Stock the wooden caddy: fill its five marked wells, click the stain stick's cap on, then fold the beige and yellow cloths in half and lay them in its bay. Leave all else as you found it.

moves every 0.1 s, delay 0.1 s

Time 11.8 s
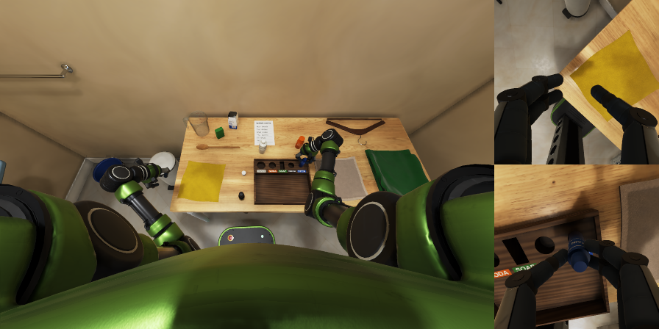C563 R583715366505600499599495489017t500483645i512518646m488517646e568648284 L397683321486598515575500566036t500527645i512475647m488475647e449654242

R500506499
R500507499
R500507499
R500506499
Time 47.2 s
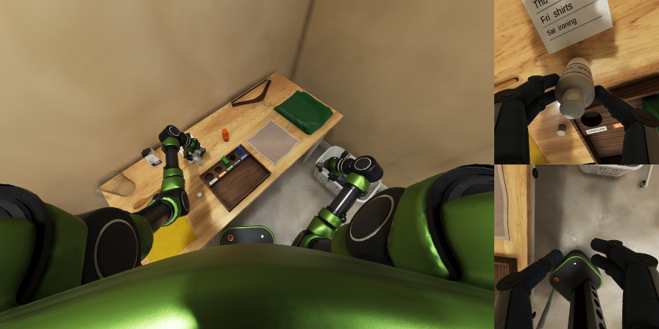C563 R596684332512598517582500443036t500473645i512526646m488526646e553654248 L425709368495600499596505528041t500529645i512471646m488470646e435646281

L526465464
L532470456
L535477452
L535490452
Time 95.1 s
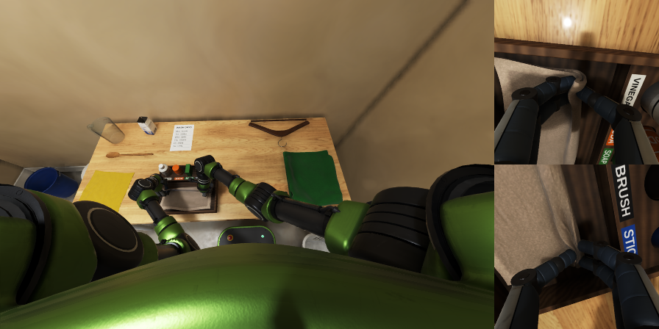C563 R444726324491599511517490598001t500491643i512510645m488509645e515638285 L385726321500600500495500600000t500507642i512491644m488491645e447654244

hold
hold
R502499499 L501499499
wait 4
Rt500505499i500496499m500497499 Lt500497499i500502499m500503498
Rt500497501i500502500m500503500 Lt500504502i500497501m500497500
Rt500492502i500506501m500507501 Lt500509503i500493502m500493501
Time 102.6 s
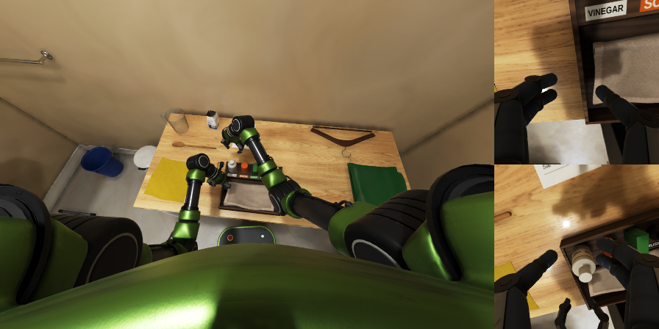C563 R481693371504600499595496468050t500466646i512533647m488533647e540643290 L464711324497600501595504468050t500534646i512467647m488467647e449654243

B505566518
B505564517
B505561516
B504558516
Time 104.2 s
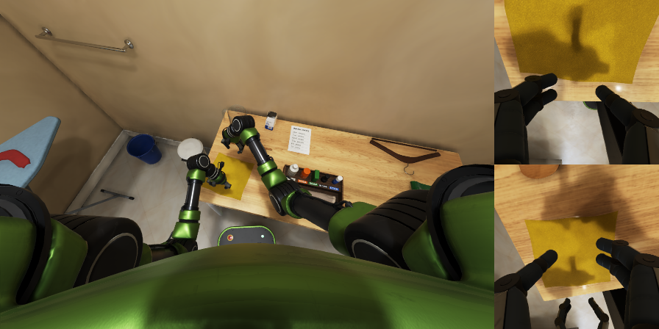C563 R481693371504600499595496468050t500466646i512533647m488533647e536643290 L464711324497600501595504468050t500534646i512467647m488467647e446654243

hold
hold
R499515499 L499518499
R500531499 L499536499
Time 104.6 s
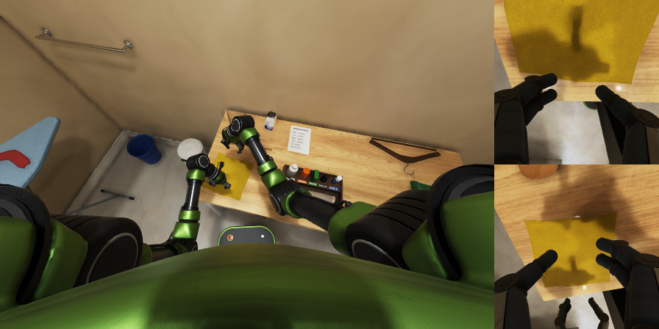C563 R481695372504600499595496468050t500466646i512533647m488533647e536643290 L464713324497600501595503468050t500534646i512467647m488467647e446654243

R501548498 L499549499500501500500
R501557498500501500500 L499549499
R501562498 L500535499
R500562498
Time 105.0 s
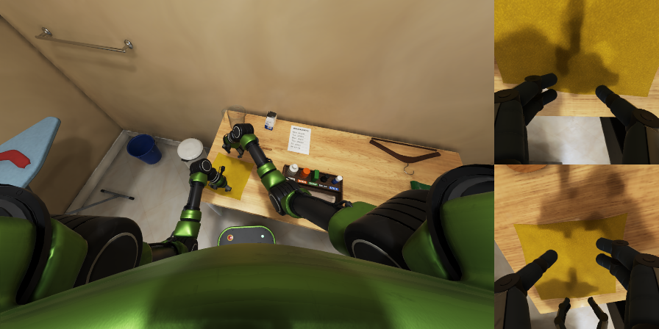C563 R481714371504600498595495468050t500466646i512533647m488533647e535643291 L463728324497600501594503467050t500534646i512467647m488467647e446654244

R500555498
R500544498 L500501499
R501529498
hold
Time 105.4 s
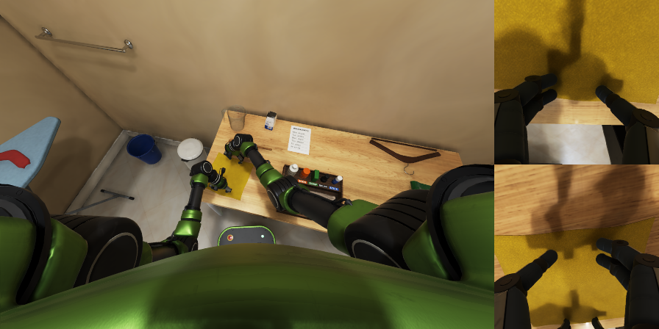C563 R481727371504600498594495468050t500466646i512533647m488533647e533640295 L463729324497600501594503467050t500534646i512467647m488467647e446654245

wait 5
L501499499
hold
hold
R502500499500501501500 L502500500501501501500
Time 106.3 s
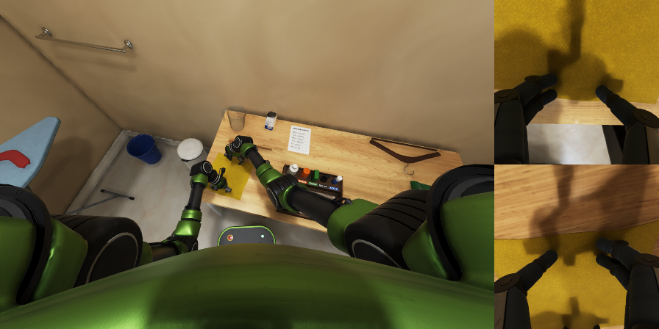C563 R481729371504600499594495468050t500466646i512533647m488533647e533640295 L463729324497600501594503467050t500534646i512467647m488467647e446654245

R502501499501502501500 L502501501
R502504499 L501504501
R502506499 L500506501
L500505500
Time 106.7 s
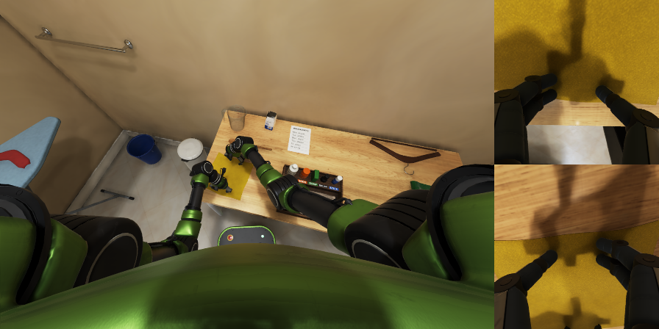C563 R481729371503600499594496466050t500466646i512533647m488533647e533640295 L463729324496600502594504466050t500534646i512467647m488467647e446654245

R501502499
hold
hold
R501503499 L500502499t500501500
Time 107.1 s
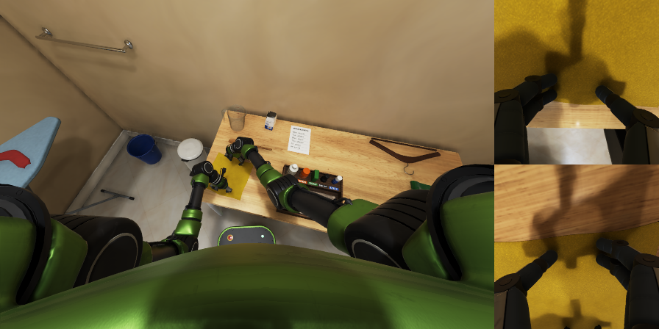C563 R481730371503600500594497466050t500466645i512533647m488533647e533640295 L463730325496600502594504466050t500534646i512467647m488467647e446654246

R501504499 L500503499
R501505499t500502500i500498500m500498500 L500504499500500500500t500497500i500502500m500502500
R501505498499500500500t500506499i500495499m500495499 L500503499t500494499i500505499m500505499
R502504498500500501500t500502500i500498500m500498500 L500503499500500499500t500490498i500508498m500508498
Rt500507499i500494499m500494499 L500502499499500499500t500485497i500511498m500511498
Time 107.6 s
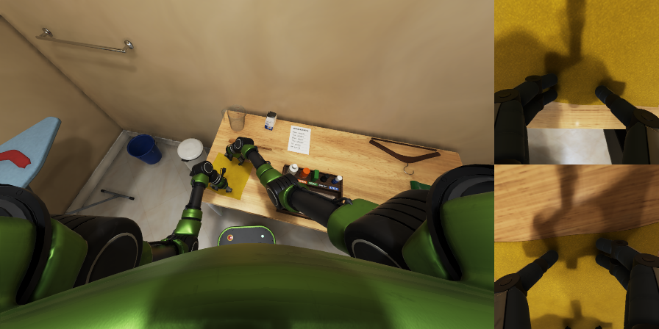C563 R481731372502600500594498466045t500468645i512531646m488530646e533640296 L463730325497600502594503466045t500531645i512469646m488469646e446654247

R502503498500500501500t500512498i500491499m500491499 L500502499t500489498i500508499
R502503498500500501500t500514497i500489498m500489498 L500502499499500499500t500505502i500498501m500498501
Rt500512497i500490498m500490498 Lt500508503i500496502m500496502
R501502498501500502500t500507499i500493499m500493499 L500502499499500498500t500510503m500495502
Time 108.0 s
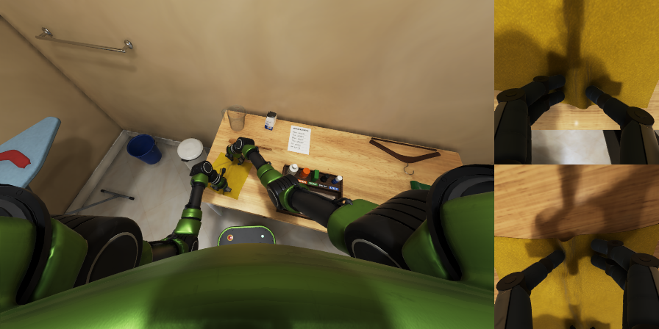C563 R481731371501600500594499466025t500480643i512523645m488522645e534641295 L463731325499600501594502466029t500522644i512476645m488476645e446654247

R501502499t500505500i500494500m500494500 Lt500501501i500501501m500500501
Rt500502501i500497501m500497501 Lt500493499i500505499m500505499
R500502499t500499501i500499501m500499501 L500502498t500488497i500509498m500509498
R500503499t500498502i500500502 Lt500487496i500510498m500510498
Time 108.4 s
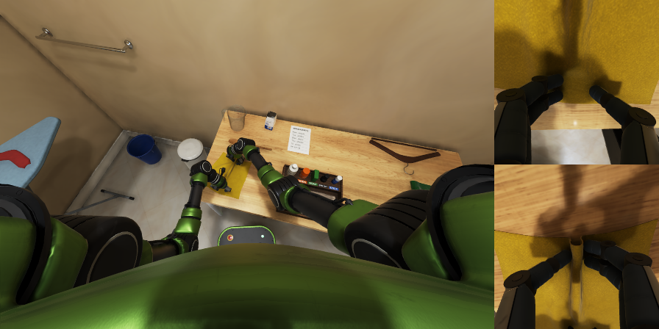C563 R481731371500600501594501466013t500486642i512516644m488516644e534641295 L463731325500600500594500466029t500523644i512477646m488477646e446654247

Rm500501501 Lt500489497i500509498m500509498
Rt500496502i500502502m500503502 L500502499t500493498i500507499m500507499
R501503499t500494502i500504502m500504502 Lt500498500i500503500m500503500
R501502499t500493502i500505502m500505502 Lt500501502i500500501m500501501
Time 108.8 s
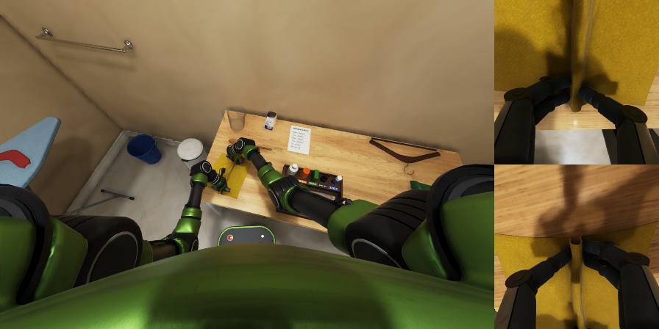C563 R481731372500600501594501466015t500484644i512516645m488516645e534641295 L463731325500600500594500466006t500510641i512487644m488487644e446654247

Rt500493502i500505502m500505502 L500502500t500504503i500498502m500498502
R501503498t500493502i500506502m500506502 Lt500504503i500497502m500497502
Ri500506502m500506502
Rt500495501i500506502m500506502 Lt500504502m500497502
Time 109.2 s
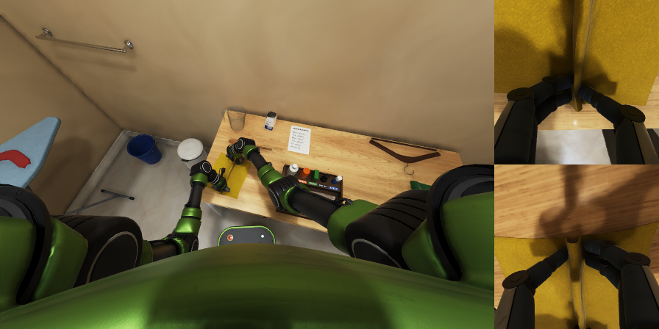C563 R481731372499600501594501466023t500479645i512519646m488519646e534641295 L463731325500600500594500466007t500511643i512487644m488487644e446654248

Rt500501500i500501501m500500501 L500502499i500497502
R501503498t500508498i500495499m500495499 Lt500505502i500496502m500496502
Rt500514496i500491498m500491498 Lt500507502i500495502m500495502
Rt500514495i500491497m500491497 L500502499t500507502
Rt500510496i500492498m500492498 Lt500501501i500499501m500498501
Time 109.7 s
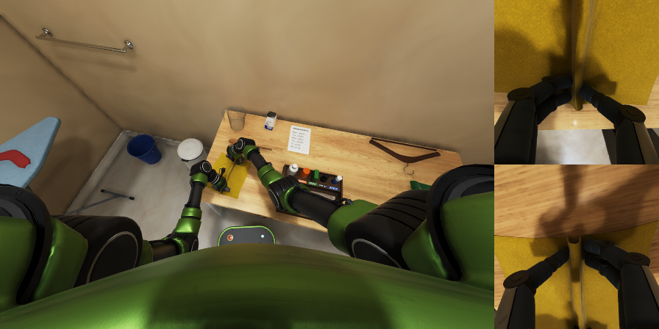C563 R481731371500600501594501466010t500487643i512514644m488514645e534641294 L463731325500600500594500466011t500514644i512486645m488486645e445654247

Rt500506498i500494499m500494499 Lt500495499i500503500m500503500
R500501499 Lt500489496i500507498m500507498
R501502499t500503500i500497500m500497500 L500502499t500489496i500508498m500508498
Rt500501500
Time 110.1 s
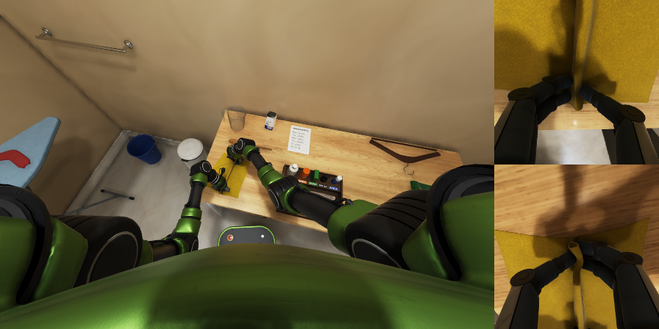C563 R481731371500600501594501466000t500493641i512508643m488508643e534641294 L463731325500600500594500466002t500508642i512490644m488490644e446654247

R501503499t500499501i500500501m500500501 Lt500499500i500502500m500502500
Rt500497502i500502502m500502502 L501501499t500502502i500499501m500499501
Rt500496502i500503502m500503502 L501502499t500503502i500498501m500498501
Rt500496503i500504503m500504503 Lt500504503i500497502m500497502
R501503499t500496502
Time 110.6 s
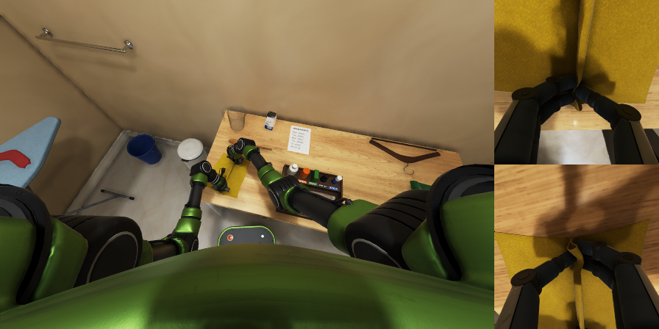C563 R481731372499600501594501466000t500491643i512508644m488508644e534641295 L463731325500600500594500466000t500507643i512491644m488491644e446654248

R501503499t500496502i500504502m500504502 L500503499t500504502i500497502m500497502
R501503499i500504502m500504502 L500503499
Rt500500501i500501501m500502501 Lt500502501i500499501m500499501
Rt500504499i500498500m500498500 L500502499t500501501
Rt500508497i500495499m500495499
Rt500507497
Rt500507497i500495499m500495499 Lt500498499i500502500m500502500
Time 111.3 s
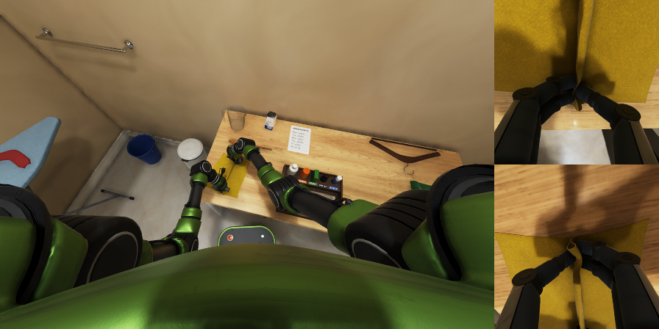C563 R481731372499600501594501466000t500493643i512507644m488506644e534641295 L463731325500600500594500466000t500507643i512491645m488492645e446654247

Rt500507497i500495499 Lt500493497i500505498m500505498
Lt500491496i500507498m500507498
Rt500508497
Ri500495498m500495498
Li500506498
Ri500494498
hold
R501501499 L500500499501500500500
R501489498499501500500 L500488498503498499500
R502474498 L500474498505496498500
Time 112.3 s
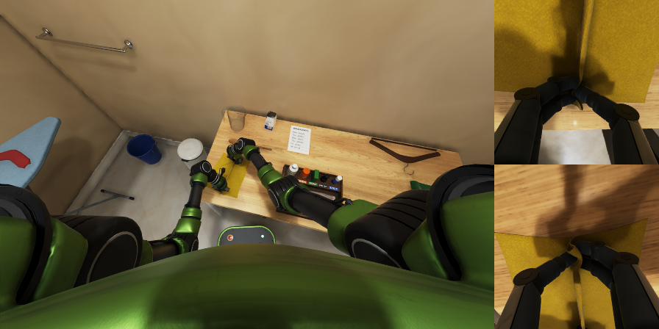C563 R481731371500600500594501466000t500493643i512506644m488506644e534641294 L463730325500600501594500467000t500506643i512493645m488494645e446654246

R502458498500503500500m500494498 L499459497508495498500m500506498
R505449495500505500500t500508496 L499450496510495499500
R509445491500509500500 L497445494511498501500i500506498
R514443486499512500500 L497444493512501503500
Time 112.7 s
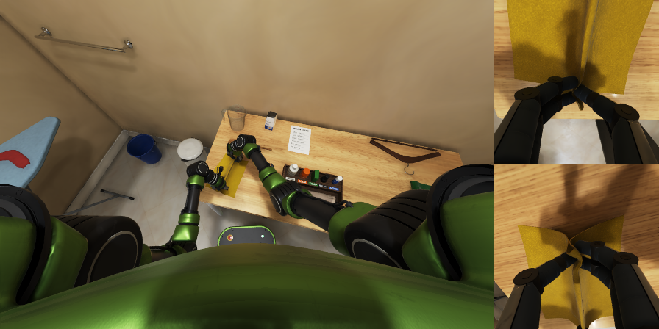C563 R482718370499600500593501463000t500493643i512506644m488506644e538645287 L463718324502600509596501471000t500506643i512493645m488494645e446653236

R524447480499515499500 L500447492513504505500t500492497
R533453475499516499500 L505453490513507505500
R544463469500517499500 L513463488513509505500t500491496i500506497
R550472464499516500500 L519473486512511504500i500507497
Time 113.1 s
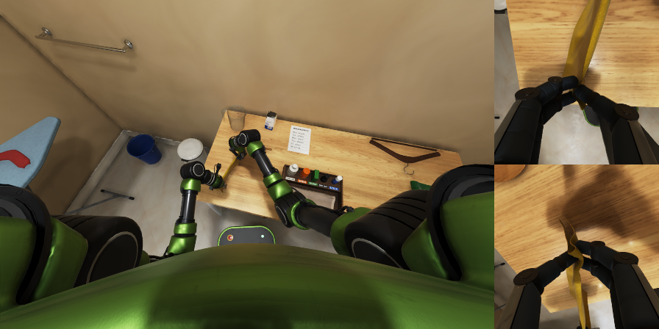C563 R492700363500600500584500446000t500494643i512506644m488506644e544650276 L464700322497597525594511467000t500506643i512493645m488494645e445652228

R555480461499515501500 L525480485511513503500m500507497
R556484460498514501500 L527484485510515502500
R556486459497514502500 L529486487509517499500
R555487459495514503500 L530487488508519497500
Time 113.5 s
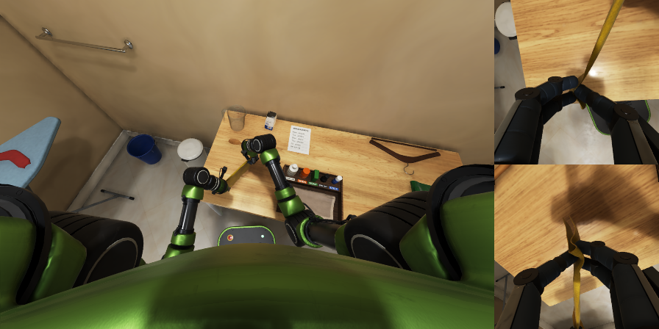C563 R507695353498600499575501434000t500494643i512506644m488506644e553653260 L471695319499593536588518456000t500506643i512493645m488494645e441651222

R555488458494515503500 L532488488507520496500
R555489458494514503500 L534490488506520496500
R555492459493514501500 L537492487504519497500
R555494460493514498500 L540494486502518497500
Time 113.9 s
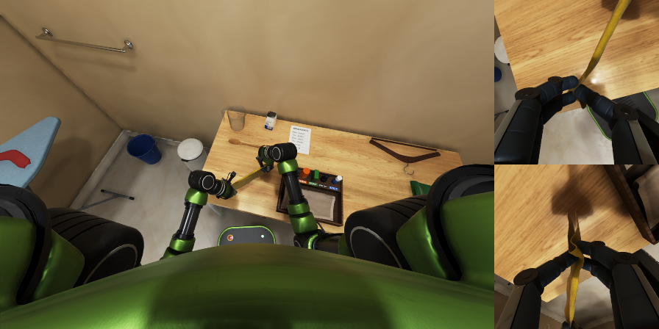C563 R527691338493600493562499422000t500494643i512506644m488506644e557654245 L483691315512590542576519437000t500506643i512493645m488494645e438650221

R555497461492513496500 L543496486501516498500
R554498462491513495500 L545498486501515499500
R553499463491512495500 L546499486500514499500
R552499464491513495500 L546499486500514500500
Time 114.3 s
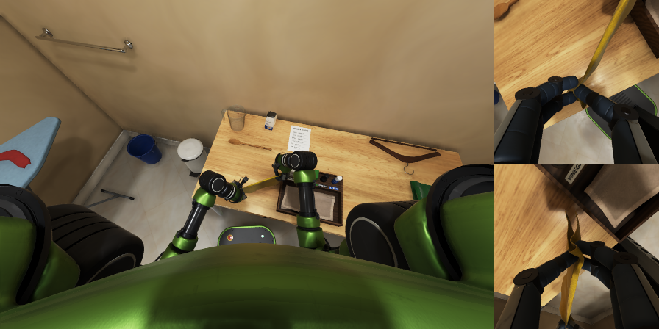C563 R543690328495599486551490415000t500494643i512506644m488506644e555652236 L496690311519589541565520427000t500506643i512493645m488494645e435651227

R552500465490513497500 L546500486500514500500
R551500466490515498500 L546499487500513500500
R548500467489516500500 L544499487500512499500
R546499468490516502500 L542499488499512499500
